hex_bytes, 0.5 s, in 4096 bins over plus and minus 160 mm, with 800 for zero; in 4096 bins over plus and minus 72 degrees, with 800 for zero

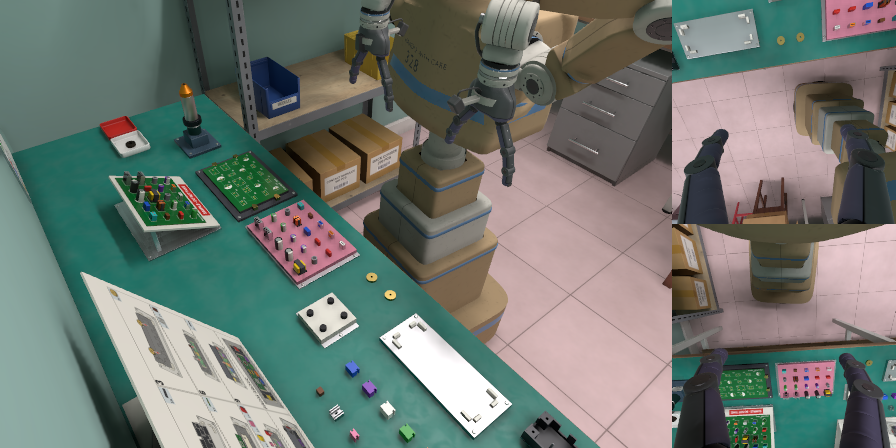R 79 515 993, 0 100 0, 51 0 -86, 126, tips 0 -74 146, 0 74 147. L 254 496 711, 0 100 0, -51 0 86, 126, tips 0 75 146, 0 -74 147. Base. Camera 787, 0 68 73, 100 0 0

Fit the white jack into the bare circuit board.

7FC8068008008008000008008008008008008008037FA802800800800000800800800800800800B97E66859
